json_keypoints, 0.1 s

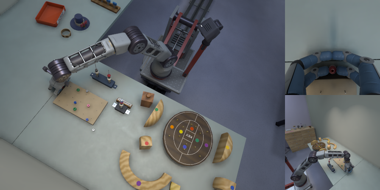R 857 -436 807, 0 -33 -94, -100 1 0, 0, tips 18 -7 131, 18 6 131, -18 15 130, -18 -15 130. Base. Camera 1119 85 1781, -41 -8 -91, -45 89 12
{"arm": {"points": [857.8, -396.5, 920.3, 867.2, -436.3, 807.0, 847.2, -436.1, 807.1], "thumb": [18.4, -7.1, 131.0], "index": [18.4, 6.0, 131.0], "middle": [-18.4, 15.4, 130.4], "ring": [-18.4, -15.5, 130.4]}, "base": [0.0, 0.0, 0.000]}

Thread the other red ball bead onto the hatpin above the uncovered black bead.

{"arm": {"points": [856.0, -395.3, 930.1, 866.8, -435.7, 817.1, 846.4, -435.6, 817.0], "thumb": [18.4, -6.9, 129.5], "index": [18.4, 1.0, 129.0], "middle": [-18.4, 11.4, 129.4], "ring": [-18.4, -11.5, 129.4]}}
